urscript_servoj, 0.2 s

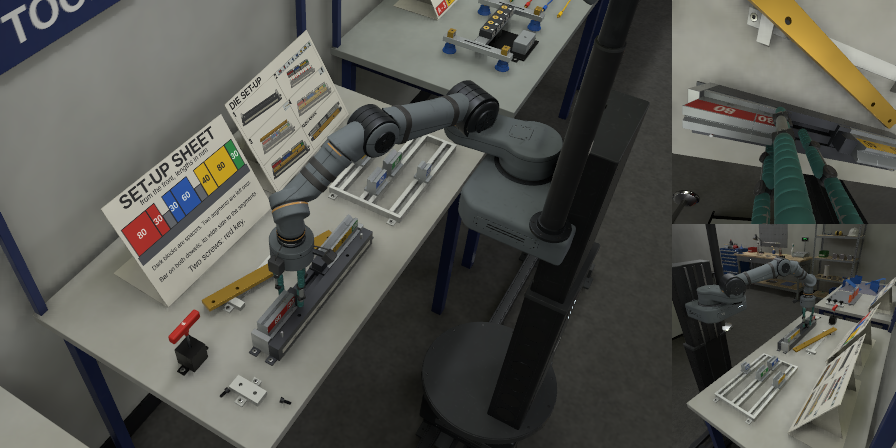R joints -6 -60 70 56 -17 63 -11, 418 464 920, 0 0 -100, 86 -50 0, 47. Torso joints 881. Base. Camera -220 1310 2295, 36 -58 -73, -85 -53 0
servoj([-0.1030, -1.0441, 1.2245, 0.9712, -0.2997, 1.1076, -0.1967])
rq_move(162)
set_torso([0.881])
set_base([0.000, 0.000, 0.0000])

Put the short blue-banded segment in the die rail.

servoj([-0.1024, -1.0454, 1.1704, 0.9917, -0.3129, 1.1478, -0.2085])
